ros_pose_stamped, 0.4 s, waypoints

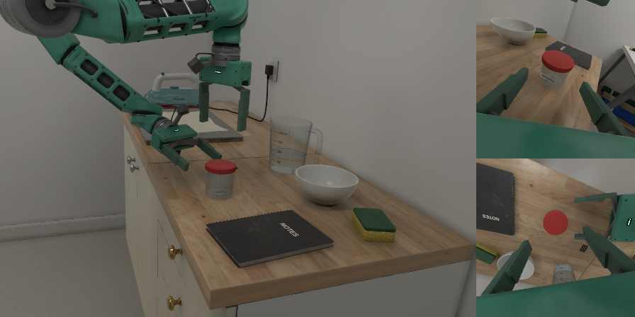R 326 -119 184, 0 0 -100, -56 83 0, 98. L 299 -57 67, 42 -87 -28, -90 -43 0, 98. Base. Camera 14 -989 408, 36 88 -32, 93 -36 7
right_pose: {position: {x: 0.3258, y: -0.1189, z: 0.1838}, orientation: {x: -0.290, y: 0.957, z: -0.001, w: 0.002}}
right_gripper: {position: 0.0982}
left_pose: {position: {x: 0.2991, y: -0.0567, z: 0.0672}, orientation: {x: 0.677, y: -0.424, z: 0.508, w: 0.321}}
left_gripper: {position: 0.0984}
base: {forward: 0.0000, left: 0.0000, turn_left: 0.000}

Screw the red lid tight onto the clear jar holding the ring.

finished: true
